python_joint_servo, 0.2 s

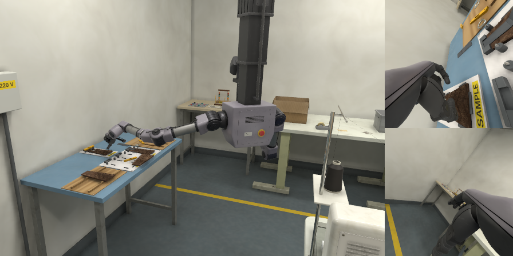R joints 18 10 131 7 -83 7, 550 -300 132, 47 0 -88, 88 0 47, 96, tips 15 -12 123, 26 105 124, 5 106 125, -16 106 122, -40 102 103. L joints 27 67 49 81 -45 -64, 480 847 49, 28 43 -86, -96 17 -22, 21, tips 15 -22 108, 23 -71 110, 5 -44 74, -11 -40 66, -27 -37 60. Torso joints 318. Base. Camera -1603 831 773, 92 -27 -28, -28 -96 1
right.servo_j([0.317, 0.179, 2.279, 0.123, -1.451, 0.117])
right.gripper.move(0.096)
right.move_thumb(0.015, -0.012, 0.123)
right.move_index(0.026, 0.105, 0.124)
right.move_middle(0.005, 0.106, 0.125)
right.move_ring(-0.016, 0.106, 0.122)
right.move_little(-0.040, 0.102, 0.103)
left.servo_j([0.465, 1.173, 0.858, 1.410, -0.778, -1.110])
left.gripper.move(0.021)
left.move_thumb(0.015, -0.022, 0.108)
left.move_index(0.023, -0.071, 0.110)
left.move_middle(0.005, -0.044, 0.074)
left.move_ring(-0.011, -0.040, 0.066)
left.move_little(-0.027, -0.037, 0.060)
torso.move(0.318)
base.move(0.000, 0.000, 0.000)

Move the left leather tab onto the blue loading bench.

right.servo_j([0.313, 0.179, 2.283, 0.122, -1.452, 0.117])
left.servo_j([0.458, 1.176, 0.861, 1.415, -0.776, -1.109])
left.move_thumb(0.016, -0.021, 0.108)
left.move_index(0.023, -0.072, 0.110)
left.move_ring(-0.011, -0.040, 0.065)
left.move_little(-0.027, -0.037, 0.059)
base.move(-0.021, 0.011, -0.063)
